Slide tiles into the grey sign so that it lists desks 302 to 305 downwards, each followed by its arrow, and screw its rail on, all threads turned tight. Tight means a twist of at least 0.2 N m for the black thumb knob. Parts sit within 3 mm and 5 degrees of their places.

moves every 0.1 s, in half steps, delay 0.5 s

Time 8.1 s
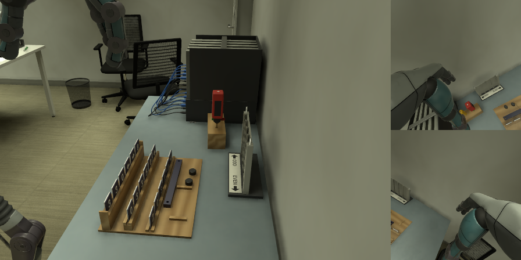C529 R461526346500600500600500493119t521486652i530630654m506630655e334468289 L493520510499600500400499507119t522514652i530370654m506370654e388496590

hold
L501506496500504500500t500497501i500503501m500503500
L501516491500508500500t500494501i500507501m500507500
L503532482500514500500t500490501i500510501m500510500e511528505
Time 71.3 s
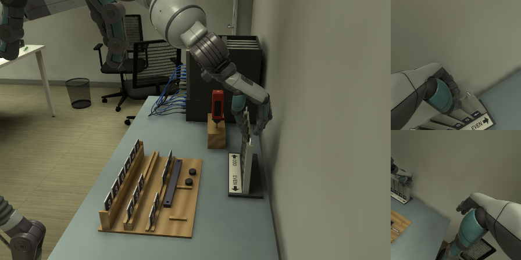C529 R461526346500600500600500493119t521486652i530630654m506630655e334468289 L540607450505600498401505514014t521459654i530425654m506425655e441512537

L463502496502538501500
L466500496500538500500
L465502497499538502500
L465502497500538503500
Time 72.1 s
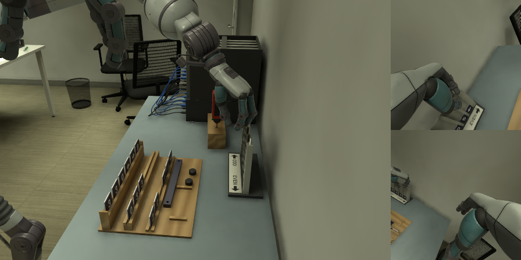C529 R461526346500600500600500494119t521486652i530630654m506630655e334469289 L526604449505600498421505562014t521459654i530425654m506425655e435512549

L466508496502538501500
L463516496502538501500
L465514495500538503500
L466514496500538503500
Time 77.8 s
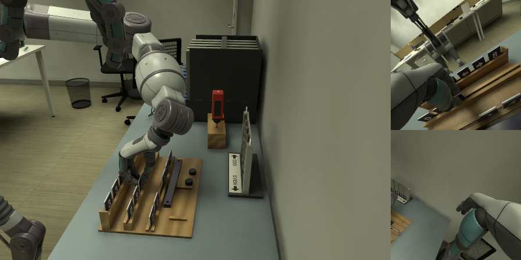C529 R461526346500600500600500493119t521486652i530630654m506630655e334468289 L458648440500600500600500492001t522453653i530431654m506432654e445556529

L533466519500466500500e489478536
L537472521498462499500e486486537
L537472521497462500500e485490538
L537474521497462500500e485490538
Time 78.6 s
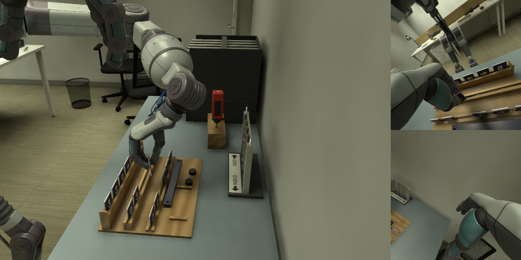C529 R461526346500600500600500494119t521486652i530630654m506630655e334468289 L468633445500600499596500526000t521452653i529431654m506432655e442549540

L537476521498462499500e484484533
L537476521498462499500e483486532
L535478520498462499500e481490533
L535476520498464499500e480488532
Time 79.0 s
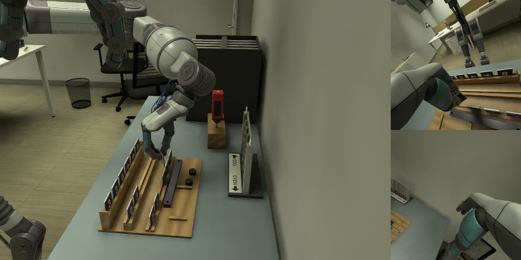C529 R461526346500600500600500493119t521486652i530630654m506630655e334468289 L474628449500600499587500549000t521452653i529431654m506432655e439548545

L534478521497464500500e481490531
L537474521498462499500e482486529
L535478520498462499500e482488529
L535476520498462499500e483486527
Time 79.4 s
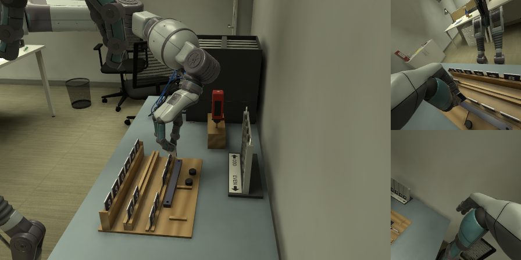C529 R461526346500600500600500494119t521486652i530630654m506630655e334468289 L482623453501600499569501572000t521452653i529431654m506432655e436545552

L537476521498462499500e480484528
L535476520498462499500e483484525
L535476520498462499500e484482523
L535476520498462499500e485482521
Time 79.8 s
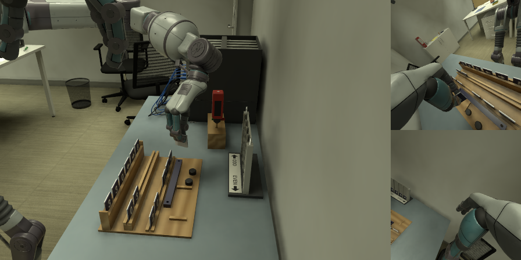C529 R461526346500600500600500493119t521486652i530630654m506630655e334468289 L490618457501600498547501588000t521452653i529431654m506432655e432543559

L536474518498462499500e483482520
L537474521498462499500e486480517
L537476521498464499500e487476515
L535480520498464499500
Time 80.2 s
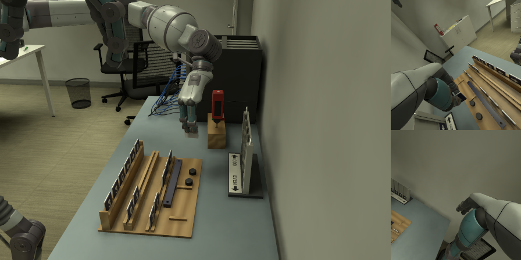C529 R461526346500600500600500493119t521486652i530630654m506630655e334468289 L498612462501600498516502599000t521452653i529431654m506432655e427538565

L535476520498462499500t500487496
L535478520500462500500
L535480520500462500500
L535482517500462497500e491464506
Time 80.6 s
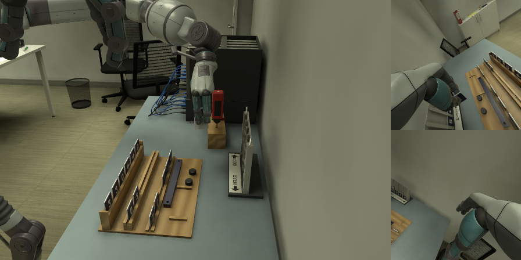C529 R461526346500600500600500493119t521486652i530630654m506630655e334468289 L506607467502600498488503599000t521452653i529431654m506432655e425534568

L536484518500462497500
L535488520498462499500
L535492520498462499500
L535492520501464498500e500464493
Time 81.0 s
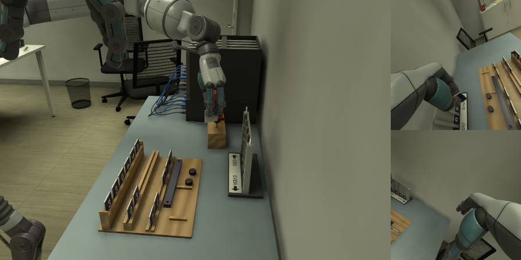C529 R461526346500600500600500493119t521486652i530630654m506630655e334468289 L514603471502600498461503592000t521452653i529431654m506432655e423529570

L536494518501464498500e504464488
L536498518498462499500e504468488
L536498518498462499500e506470485
L535500520500462500500e511478481
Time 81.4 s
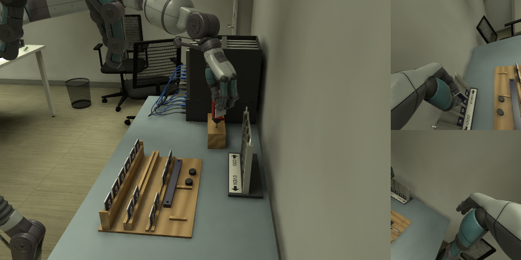C529 R461526346500600500600500493119t521486652i530630654m506630655e334468289 L522600475503600498436504577000t521452653i529431654m506432655e422523571

L536498518501462498500
L535504520501462498500
L538502519501462498500
L535504520500462500500e514488476
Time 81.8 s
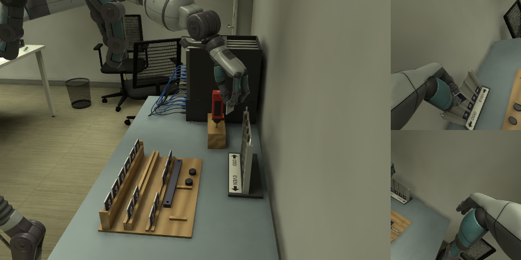C529 R461526346500600500600500493119t521486652i530630654m506630655e334468289 L529599479503600498420504559000t521452653i529431654m506432655e423517568

L532510517500464500500
L528514515501470498500
L519524511503478500500
L513526506501488498500
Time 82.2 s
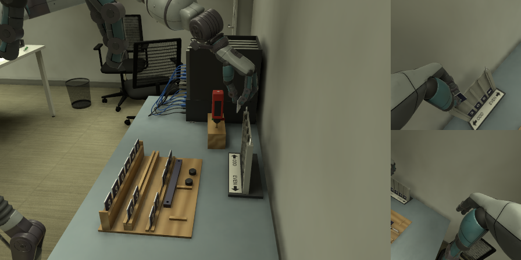C529 R461526346500600500600500493119t521486652i530630654m506630655e334468289 L537599484504600499405504531000t521452653i529431654m506432655e426513563

L505522503
L500514503500498500500
L500504500
hold
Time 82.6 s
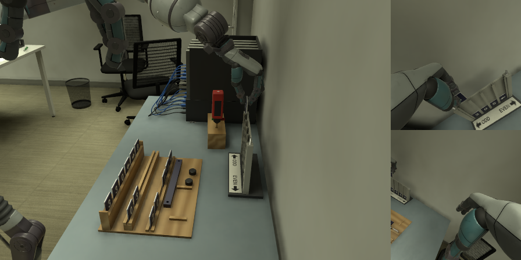C529 R461526346500600500600500493119t521486652i530630654m506630655e334468289 L543602487504600499401504509000t521452653i529431654m506432655e429513559

hold
hold
hold
L499504502500506500500
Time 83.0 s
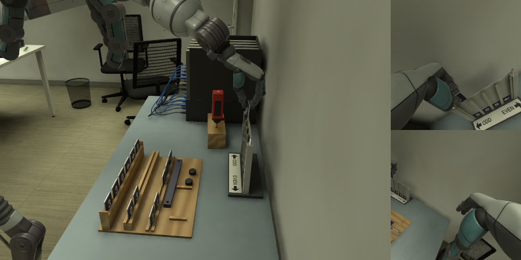C529 R461526346500600500600500493119t521486652i530630654m506630655e334468289 L544605487504600499400505507000t521452653i529431654m506432655e430515558

L497508500500510500500
L500512500e502498497
L501512498e503498495
L501514498
L500516500
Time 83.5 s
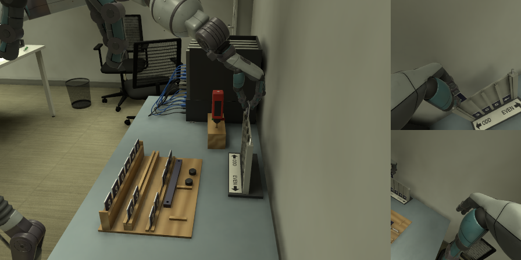C529 R461526346500600500600500493119t521486652i530630654m506630655e334468289 L544605487504600499400504507000t521452653i529431654m506432655e430515558

L500516500
L499516502
L500514500
L500508500
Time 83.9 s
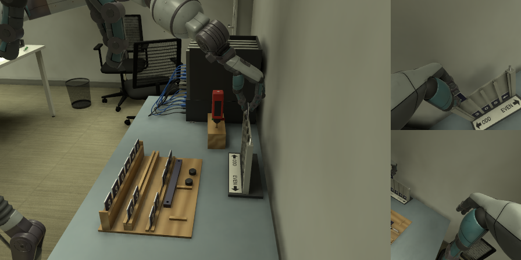C529 R461526346500600500600500493119t521486652i530630654m506630655e334469289 L544608487504600499401504511000t521452653i529431654m506432655e430516558

L500504500
L500502500
hold
hold
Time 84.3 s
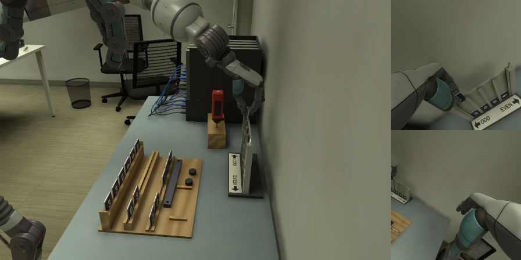C529 R461526346500600500600500493119t521486652i530630654m506630655e334468289 L544611487504600499401504511000t521452653i529431654m506432655e431518558

Lt500490497i500507498m500504498
Lt500497499i500502499m500501499
Lt500501500i500499500m500499500
hold
Li500499500m500499500
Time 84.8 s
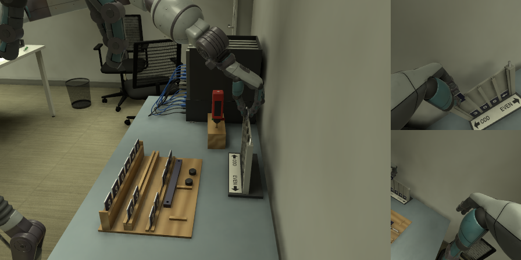C529 R461526346500600500600500493119t521486652i530630654m506630655e334468289 L544612487504600499401505511000t521452653i529431654m506432655e431518558

Lt500501500i500499500m500499500
Lt500503500i500497500m500497500
Lt500507500i500494500m500494500
Lt500505500i500495500m500495500
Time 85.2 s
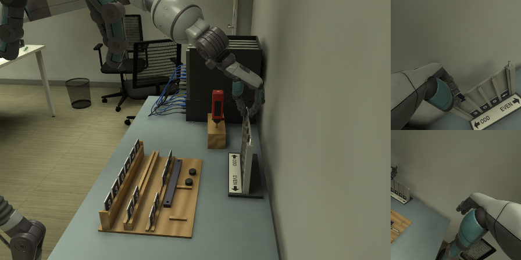C529 R461526346500600500600500493119t521486652i530630654m506630655e334468289 L544612487504600499401505511004t521454654i529430655m505430655e431518558

Li500498500
hold
hold
L500498500
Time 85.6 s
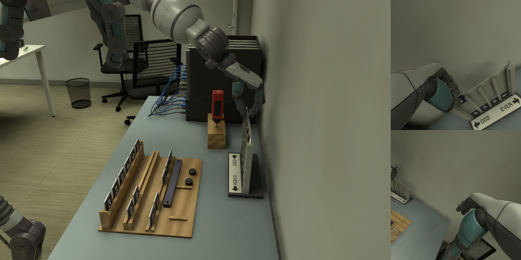C529 R461526346500600500600500493119t521486652i530630654m506630655e334468289 L544612487504600499401505511007t521455653i529428655m505428655e431518558

L500490500
L498480499500502500500
L493470495500508500500
L488466489501514498500
L481472482501524498500e488480511
L474484477502532501500e490490510
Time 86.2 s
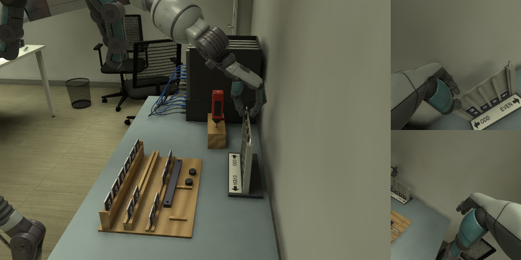C529 R461526346500600500600500493119t521486652i530630654m506630655e334468289 L544612487504600499401504511015t521459653i529425655m505424655e431518558

L471494475502536501500e490502515
L470498474502538501500e492510514
L468500475499538502500e492512514
L471500475499538502500
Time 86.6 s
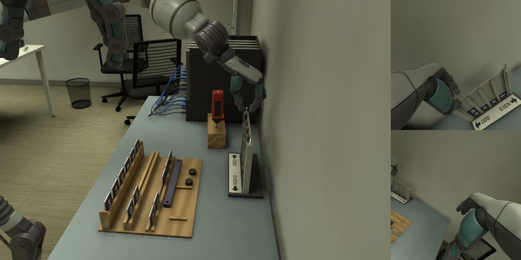C529 R461526346500600500600500494119t521486652i530630654m506630655e334468289 L542606485505600499402505519015t521459653i529425655m505424655e428515560

L470500474500538500500
L468504475502538501500
L470500474499538502500
L470502474499538502500
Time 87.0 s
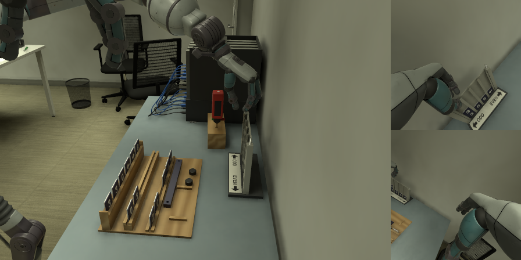C529 R461526346500600500600500493119t521486652i530630654m506630655e334468289 L536604480505600500411504545015t521459653i529425655m505424655e427516563

L470506474500538503500
L470508474502538501500e508530496
L470510474500538500500e509528494
L470512474499538502500
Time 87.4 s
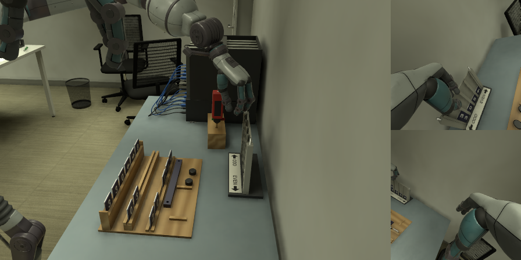C529 R461526346500600500600500493119t521486652i530630654m506630655e334468289 L529604474505600499427504568015t521459653i529425655m505424655e426521565

L471512472500536503500
L470516474502536501500
L470520474502538501500
L471520475502538501500e515524479
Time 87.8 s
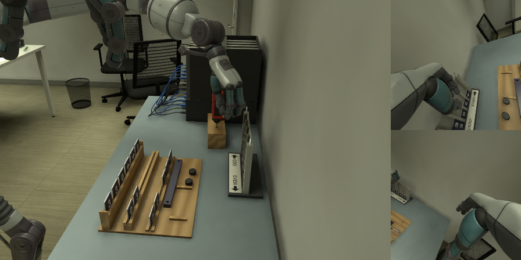C529 R461526346500600500600500493119t521486652i530630654m506630655e334468289 L523605469504600498449504586015t521459653i529425655m505424655e427528566

L472520473502538501500e516520477
L471520472500538500500e517522475
L468526473500538503500e520526472
L471516475502536501500e517518473
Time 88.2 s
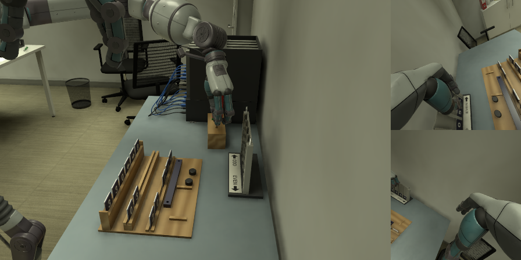C529 R461526346500600500600500493119t521486652i530630654m506630655e334468289 L516608463503600498474503597015t521459653i529425655m505424655e429535563

L468520473502536501500e519518469
L471518472502538501500e517516468
L470522474502538501500e520518465
L471520472502538501500e516516467
